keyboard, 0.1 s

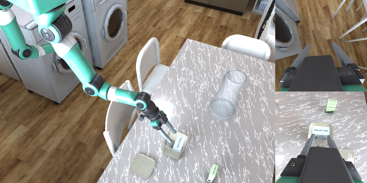R 168 993 592, 59 75 -30, -45 0 -89, 44. L -427 1129 1290, 29 88 38, 79 0 -61, 80. Base. Camera 1115, 0 75 66, 100 0 0

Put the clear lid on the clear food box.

R> r1
